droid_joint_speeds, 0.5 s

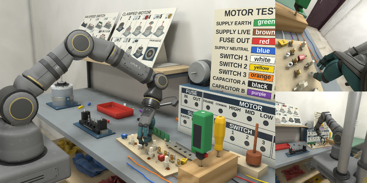R joints 0 44 -19 82 -9 86 144, 430 -163 61, 0 0 -100, -93 -36 0, 18, tips 13 24 105, 20 55 106, 5 55 105. Torso joints 502. Base. Camera -135 -810 442, 61 76 -23, 78 -63 0

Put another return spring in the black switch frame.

[0.00, 0.00, 0.00, 0.00, 0.00, 0.00, 0.00, 0.77, 0.000, 0.000, 0.000, 0.000, 0.000, 0.000, 0.000, 0.000, 0.000, 0.000, 0.000, 0.000, 0.000]
